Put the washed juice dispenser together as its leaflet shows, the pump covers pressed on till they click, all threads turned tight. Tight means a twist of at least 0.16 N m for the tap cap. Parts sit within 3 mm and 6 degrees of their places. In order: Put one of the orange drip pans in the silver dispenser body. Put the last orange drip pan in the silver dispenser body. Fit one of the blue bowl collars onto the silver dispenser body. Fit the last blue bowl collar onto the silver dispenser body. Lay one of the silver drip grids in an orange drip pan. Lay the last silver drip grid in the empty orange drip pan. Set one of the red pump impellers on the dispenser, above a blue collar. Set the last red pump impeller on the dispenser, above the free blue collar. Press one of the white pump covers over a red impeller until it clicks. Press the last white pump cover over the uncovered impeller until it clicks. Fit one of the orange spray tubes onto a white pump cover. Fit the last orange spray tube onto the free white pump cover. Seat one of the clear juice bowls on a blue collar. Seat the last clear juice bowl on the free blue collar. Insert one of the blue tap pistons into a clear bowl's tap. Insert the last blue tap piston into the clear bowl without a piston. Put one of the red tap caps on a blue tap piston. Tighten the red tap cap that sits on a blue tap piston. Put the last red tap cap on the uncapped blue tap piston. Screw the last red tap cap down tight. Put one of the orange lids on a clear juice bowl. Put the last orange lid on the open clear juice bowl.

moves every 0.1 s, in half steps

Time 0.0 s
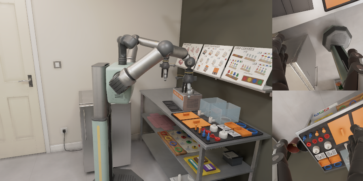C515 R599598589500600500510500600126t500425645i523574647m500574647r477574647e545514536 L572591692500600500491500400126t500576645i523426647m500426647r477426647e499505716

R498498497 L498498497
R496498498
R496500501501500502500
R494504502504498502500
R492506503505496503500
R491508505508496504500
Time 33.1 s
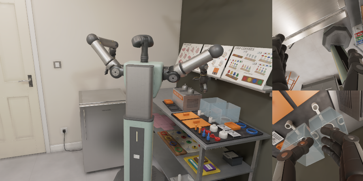C515 R661615671518598512516485598015t500483645i523515647m500515647r477515646e644521593 L442591740499600500597501476126t500576645i523426647m500426647r477426647e408505672

hold
R504502479
R514506453
R527512428
R538518409500498500500
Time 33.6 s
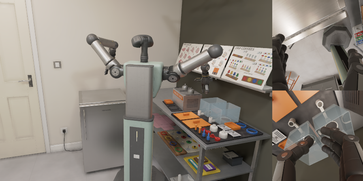C515 R664617663518598511516486598015t500483645i523515647m500515647r477515646e640521586 L442591740500600500597500476126t500576645i523426647m500426647r477426647e408505672

R544522401497492500500
R549524405496486498500
R555526408494484499500
R558528408494484499500
R562530410494484499500
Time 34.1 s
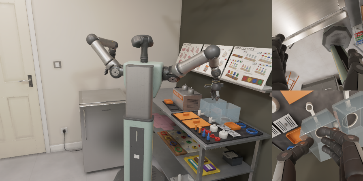C515 R678624638517598510504489599015t500483645i523515647m500515647r477515646e630522573 L442591740500600500597500477126t500576645i523426647m500426647r477426647e408505672

R564532413494484499500
R563540419493484498500
R560550427493484498500
R558564431494484499500
R556572438496484498500
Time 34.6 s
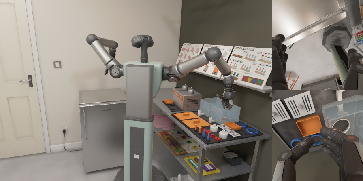C515 R695637616516599507489494599015t500483645i523515647m500515647r477515646e633526572 L442591740500600500597500476126t500576645i523426647m500426647r477426647e408505672

R549580446496482498500
R544584452494484499500
R539584462494486499500
R532580470496486498500
R521560478496490498500
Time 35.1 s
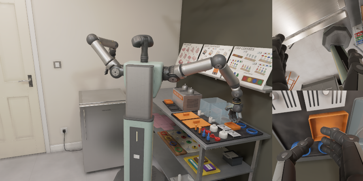C515 R707658605514599505475498597015t500483645i523515647m500515647r477515646e644538578 L442591740500600500597500476126t500576645i523426647m500426647r477426647e408505672

R512538486496494498500
R505516493499496498500
hold
hold
hold
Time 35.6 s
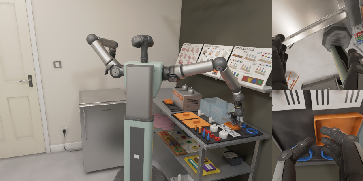C515 R709666603515599504471500596015t500483645i523515647m500515647r477515646e647542580 L442591740500600500597500476126t500576645i523426647m500426647r477426647e408505672

R496510495
R495522494502502499500
R496526495
R499524498
R499514498
